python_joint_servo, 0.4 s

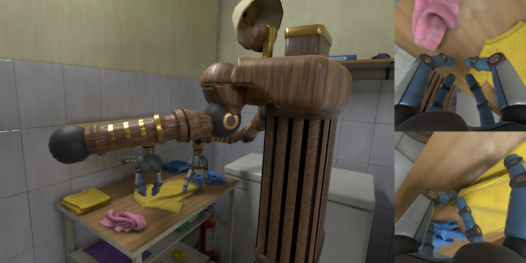R joints 57 65 -105 133 61 -97 78, 460 -159 49, 0 0 -100, 100 0 0, 0, tips 0 -21 180, 116 0 177, 2 -3 178, -116 0 177. L joints 58 83 -101 135 -103 88 78, 478 202 128, -1 0 -100, 100 0 -1, 40, tips 0 30 178, 30 0 179, 0 -30 179, -29 0 179. Torso joints 328. Base. Camera -290 898 592, 57 -80 -17, -81 -59 3
right.servo_j([0.994, 1.130, -1.837, 2.322, 1.065, -1.686, 1.357])
right.gripper.move(0.000)
right.move_thumb(0.000, -0.021, 0.180)
right.move_index(0.116, 0.000, 0.177)
right.move_middle(0.002, -0.003, 0.178)
right.move_ring(-0.116, 0.000, 0.177)
left.servo_j([1.016, 1.441, -1.763, 2.353, -1.796, 1.527, 1.353])
left.gripper.move(0.040)
left.move_thumb(0.000, 0.030, 0.178)
left.move_index(0.030, 0.000, 0.179)
left.move_middle(0.000, -0.030, 0.179)
left.move_ring(-0.029, 0.000, 0.179)
torso.move(0.328)
base.move(0.000, 0.000, 0.000)

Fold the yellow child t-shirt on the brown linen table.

right.servo_j([0.998, 1.128, -1.841, 2.332, 1.063, -1.690, 1.364])
right.move_thumb(0.000, 0.007, 0.162)
right.move_index(0.117, 0.000, 0.176)
right.move_middle(0.000, -0.034, 0.153)
